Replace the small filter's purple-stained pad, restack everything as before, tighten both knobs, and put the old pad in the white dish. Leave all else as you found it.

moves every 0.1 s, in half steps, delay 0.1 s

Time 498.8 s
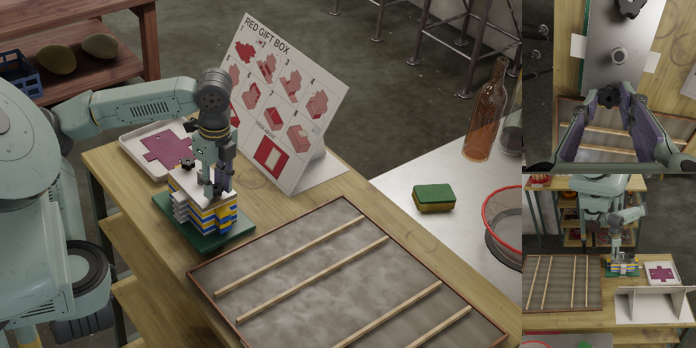C540 R483743529500600500568500574031e397710526

R500500500500500500493
R500500500500500500504
hold
hold
R500500500500540500500
R500500500500582500500e505520512
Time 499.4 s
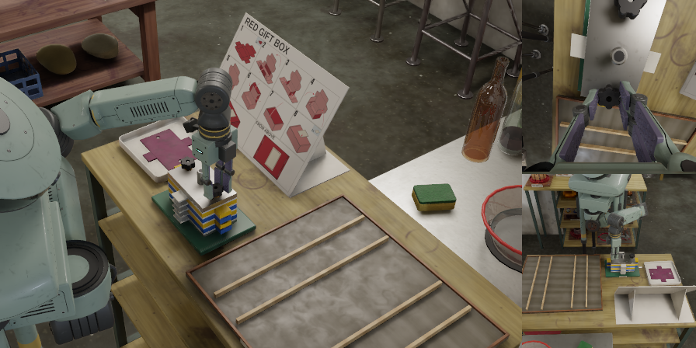C540 R483743529500600501568500574031e397709526

R500500500500602500500e505514509
R500500500500608500500e503506504
R500500500500610500500e502502501
R500500500500610500500e500500500
R500500500500610500500e500500500
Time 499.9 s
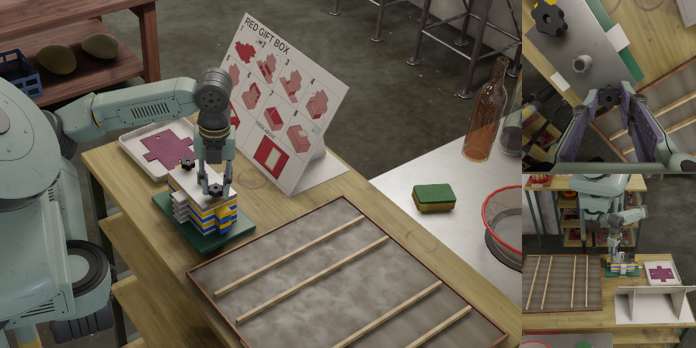C540 R483743529500600500600500491031e398713528

R500500500500610500500e500500500
R500500500500610500500e500500500
R500500500500610500500e500500500
R500500500500612500500e500500500
R500500500500610500500e500500500
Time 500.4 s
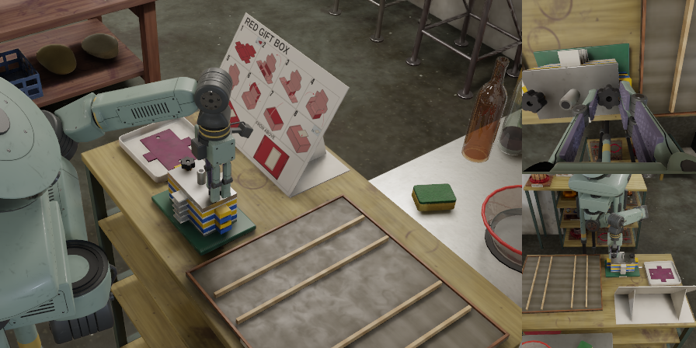C540 R483743529500600500543500410031e398713528

R500500500500610500500e498498499
R500500500500612500500e498498499
R500500500500612500500e500500500
R500500500500612500500e498500499
R500500500500610500500e498500499
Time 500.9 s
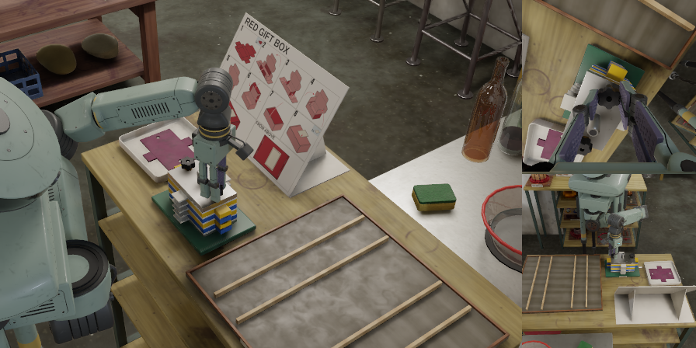C540 R483743529500600500443500418031e399713528

R500500500500612500500e503508504
R500500500500610500500e499504502
R500500500500610500500e497494496
R498500499500610500500e499502502
R498500499500610500500e499502502
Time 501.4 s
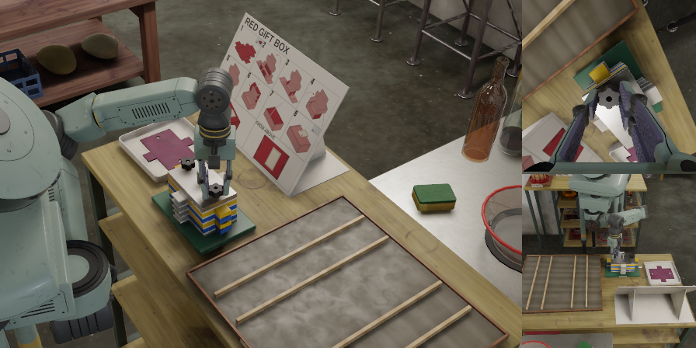C540 R483743529500600500400500508031e399713528

R498500499500612500500e497494496
R500500500500610500500e500502500
R500500500498600499500
R498500499498586499510
R498500499500550500500e506520510
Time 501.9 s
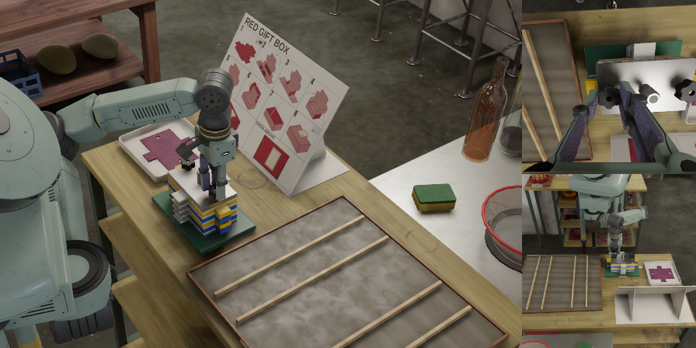C540 R483743529500600500454500589031e400715529

R500500500500518500500
hold
hold
hold
R500500500500458500500
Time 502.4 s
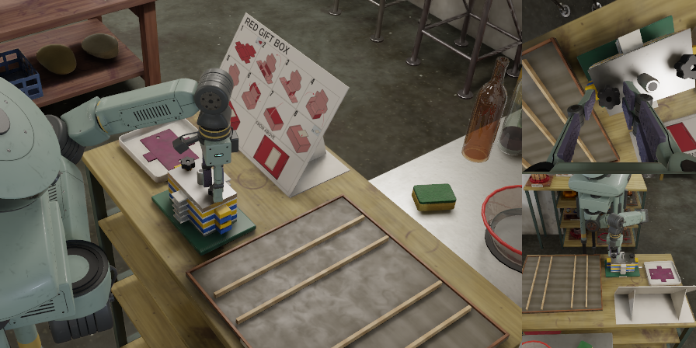C540 R483743529500600500475500597041e401718530

R500500500500414500500
R500500500500398500500
R500500500500390500500e487466480
R500500500500390500500e493486492
R500500500500392500500e497504501
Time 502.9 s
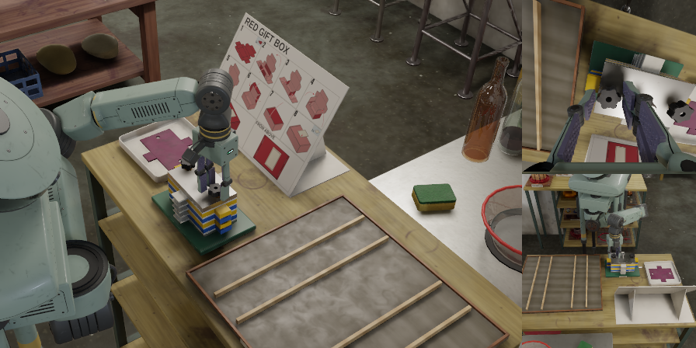C540 R483743529499600500417499556041e398710526

R500500500500390500500e497502501
R500500500500388500500e498500499
R500500500500388500500e499504502
R500502500500390500500e498500499
R500500500500390500500e498500499
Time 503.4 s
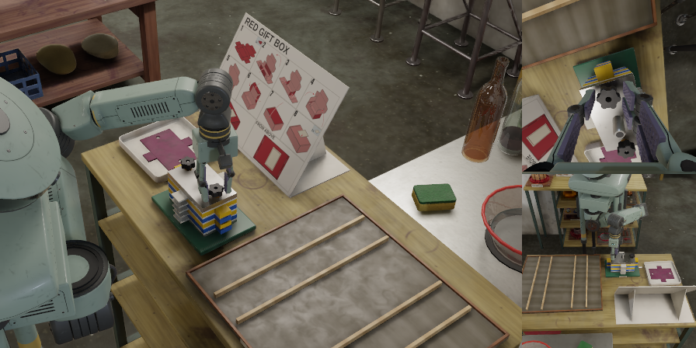C540 R483743529500600500410500457041e398710526

R500500500500388500500e499504502
R500500500500390500500e500500500
R500500500500388500500e498498499
R500500500500388500500e499504502
R500500500500388500500e500502500
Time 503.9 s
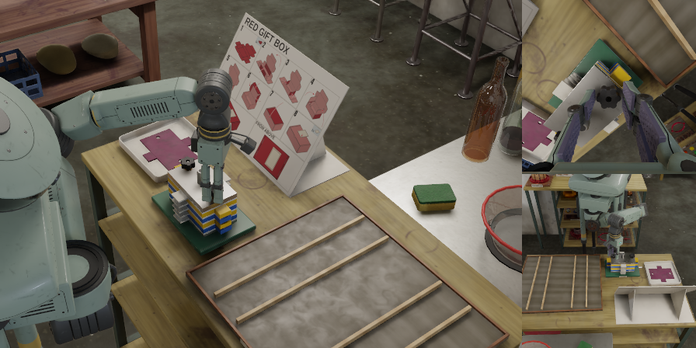C540 R483743529500600500491500400041e397710526

R500500500500390500500e500500500
R500500500500390500500e501504503
R500500500500390500500e500500500
R500502500500390500500e501498498
R500500500500388500500e501496498
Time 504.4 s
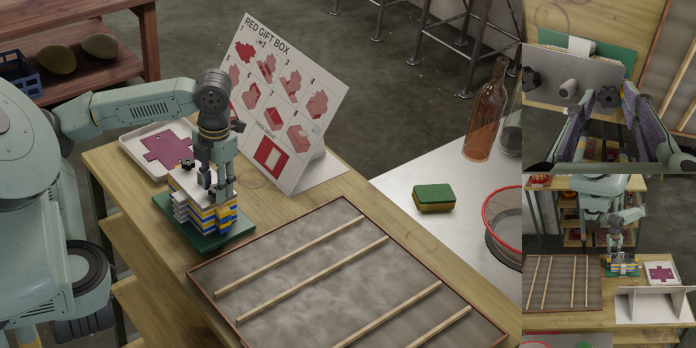C540 R483743529500600500582500442041e397711526

R500500500499390502500e500498500
R500500500499390502500e502500501
R500500500500390500500e500500500
R500500500500398500500e498500499
R500500500500410500484e500500500
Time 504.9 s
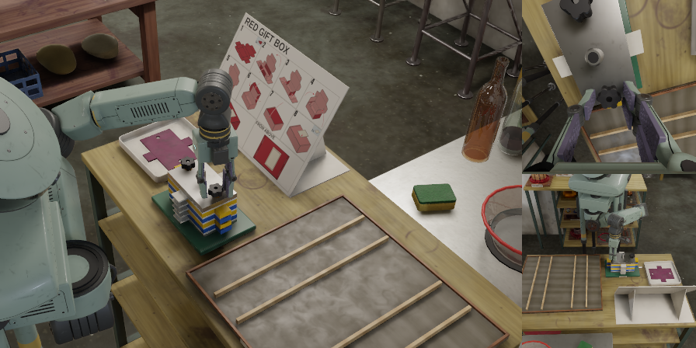C540 R483743529500600500591500542041e397710526

R500500500500442500500
R500500500500474500500
hold
hold
R500500500500544500500
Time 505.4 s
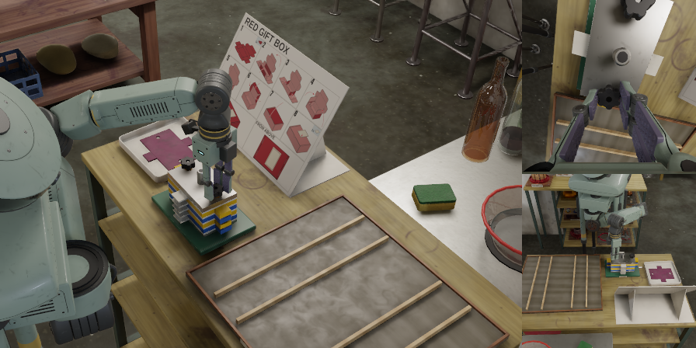C540 R483743529500600500563500578031e397709526

R500500500500586500493e508526515
R500500500500606500504e507522512
R500500500500610500500e501504503
R500500500500610500500e497494496
R500500500500612500500e500502500
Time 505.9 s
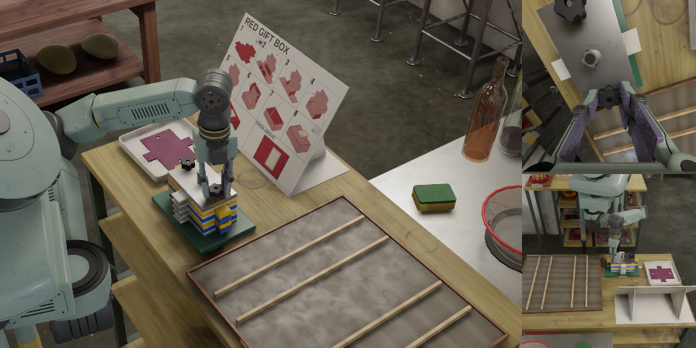C540 R483743529500600500599500517031e398713528

R500500500500612500500e500502500
R500500500500610500500e501504503
R500500500500612500500e499504502
R500500500500612500500e496496498
R500500500500610500500e497502501
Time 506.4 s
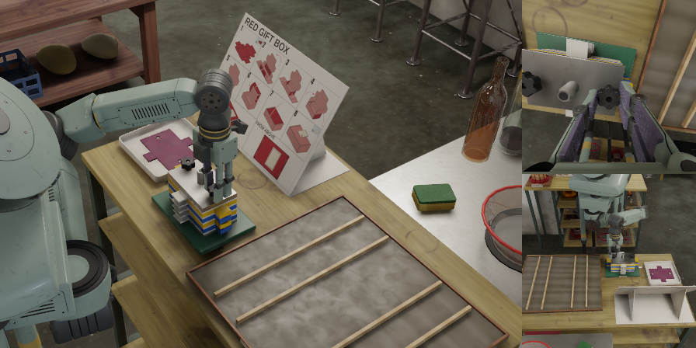C540 R483743529500600500563500423031e399713528

R500500500500610500500e499504502
R500500500500610500500e496494496
R500500500500610500500e498500499
R500500500500612500500e499504502
R500500500500612500500e496496498
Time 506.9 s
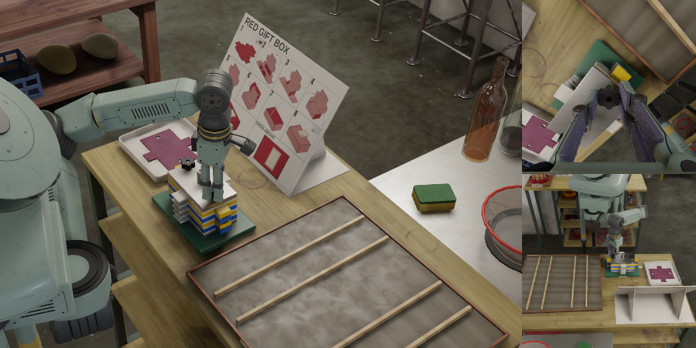C540 R483743529500600500465500406031e399713528

R500500500498608499500e498500499
R500500500498610499500e499504502
R500500500500610500500e499504502
R498502499500614500500e500500500
R498502499500612500500e498500499
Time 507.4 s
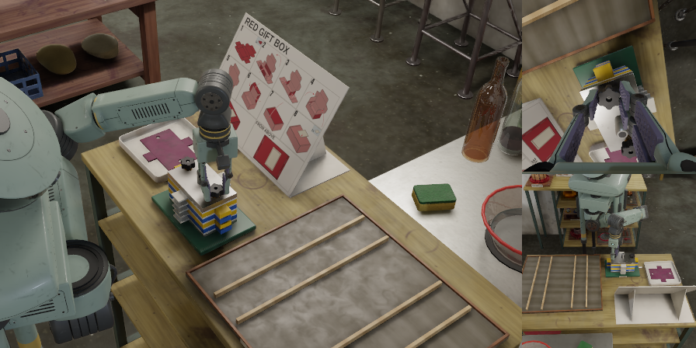C540 R483743529500600500402500482031e399713528

R498502499500612500500e498500499
R498502499500612500500e500502500
R498502499500610500500e498500499
R498502499500606500500e503516508
R498502499500594500510
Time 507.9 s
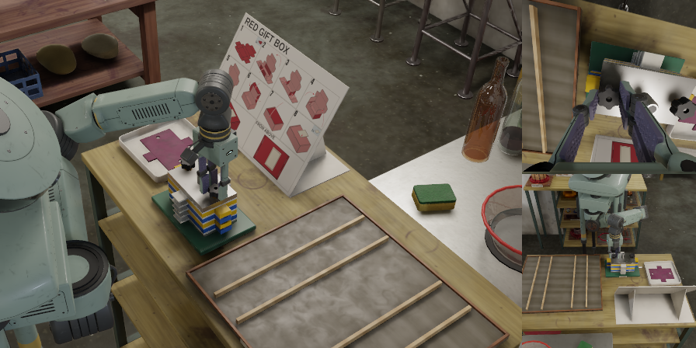C540 R483743529500600500435500576031e399713528

R498502499500556500500
R498500499500520500500
hold
hold
hold
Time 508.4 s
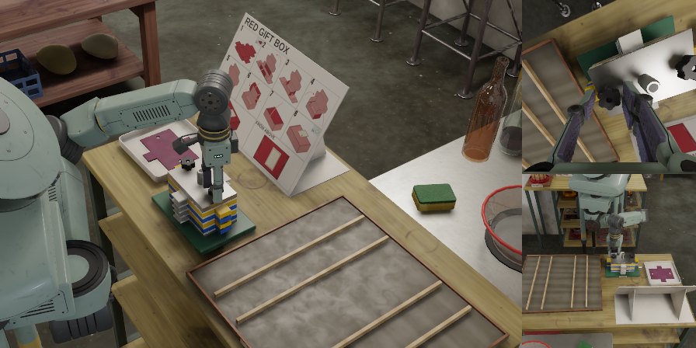C540 R483743529500600500475500597041e400718530

R500502500500466500500e494480490
R500500500500432500500
R500498500500408500500
R500500500498398499500e490472484
R500500500500392500500e494484490
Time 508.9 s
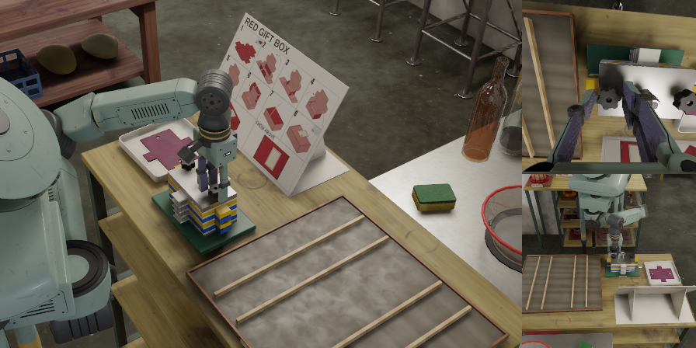C540 R483743529500600500429500571041e398712527

R500500500500388500500e497496496
R500500500500390500500e501506503
R500500500500390500500e499502502
R500500500500388500500e500500500
R500500500500388500500e499504502
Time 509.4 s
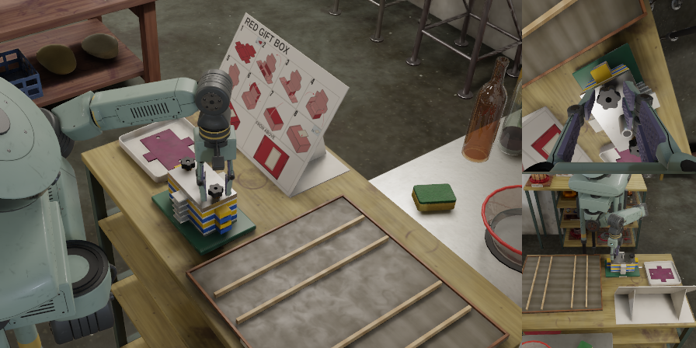C540 R483743529500600500403500475041e397710526

R502500501500390500500e500500500
R500500500500390500500e500498500
R500500500500388500500e498498499
R500500500500388500500e498500499
R500500500500388500500e500502500
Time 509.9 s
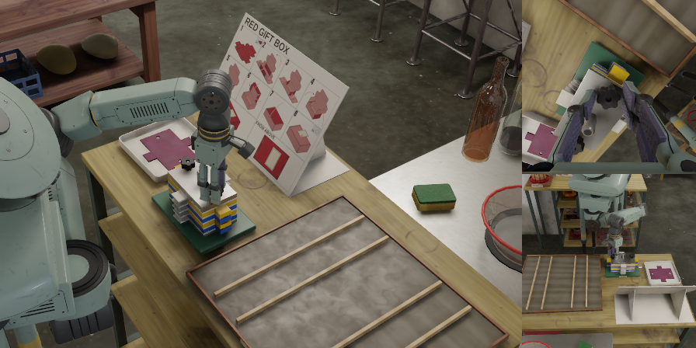C540 R483743529500600500473500404041e397710526

R500500500500388500500e500500500
R500500500500388500500e500500500
R500500500500388500500e502502501
R500500500500390500500e500500500
R500500500500394500500e500498500
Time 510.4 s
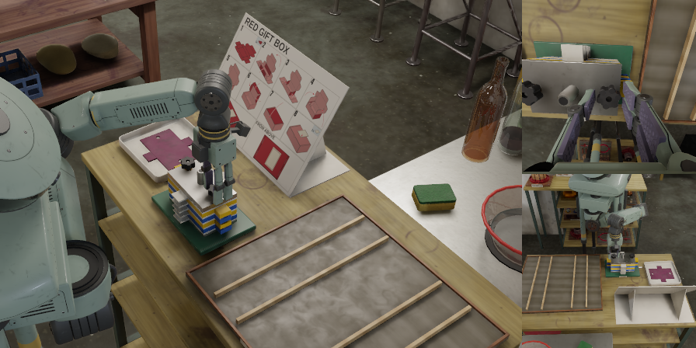C540 R483743529500600500570500429041e397710526

R500500500500414500500e502500501
R500500500500440500484e504508504
R500500500500466500500
R500500500500484500500
hold
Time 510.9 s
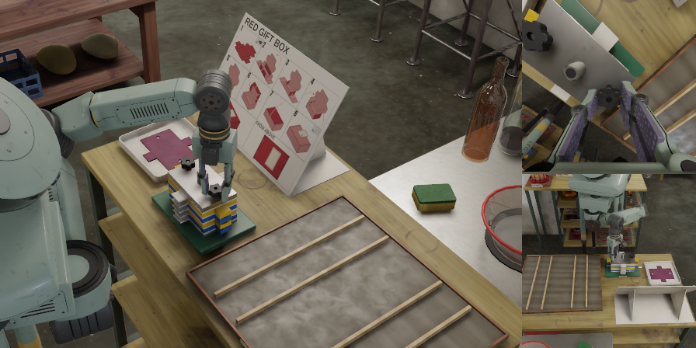C540 R483743529500600500598500481032e397711527

hold
R500500500500534500500
R500500500500570500493e508518511
R500500500500592500504e509514509
R500500500500604500500e501504503
